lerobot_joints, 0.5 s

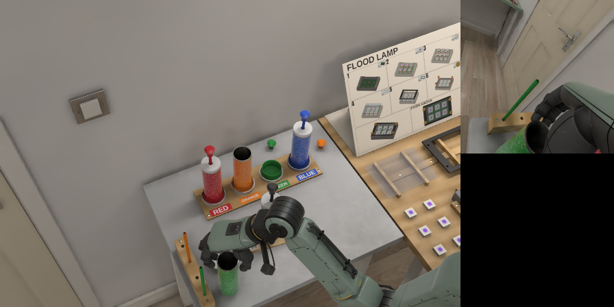R joints -48 11 123 9 -98 -11, 375 405 141, 0 0 -100, 46 89 0, 57, tips 19 17 149, 31 94 150, 8 92 150, -13 48 80. Torso joints 660. Camera -217 495 1339, 60 -11 -79, -21 -98 -2
{"j1.pos": -48.2, "j2.pos": 10.6, "j3.pos": 123.3, "j4.pos": 8.9, "j5.pos": -97.7, "j6.pos": -10.6, "grip.pos": 49, "thumb_x.pos": 19.5, "thumb_y.pos": 17.2, "thumb_z.pos": 148.7, "index_x.pos": 31.2, "index_y.pos": 94.2, "index_z.pos": 150.2, "middle_x.pos": 8.2, "middle_y.pos": 92.0, "middle_z.pos": 150.3, "ring_x.pos": -13.1, "ring_y.pos": 48.1, "ring_z.pos": 79.7, "t1.pos": 659.8}

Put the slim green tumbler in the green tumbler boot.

{"j1.pos": -48.2, "j2.pos": 10.5, "j3.pos": 123.4, "j4.pos": 8.9, "j5.pos": -97.6, "j6.pos": -10.6, "grip.pos": 38, "thumb_x.pos": 19.5, "thumb_y.pos": 19.0, "thumb_z.pos": 148.7, "index_x.pos": 31.2, "index_y.pos": 82.7, "index_z.pos": 150.2, "middle_x.pos": 8.2, "middle_y.pos": 86.4, "middle_z.pos": 149.6, "ring_x.pos": -13.0, "ring_y.pos": 48.1, "ring_z.pos": 79.8, "t1.pos": 659.7}
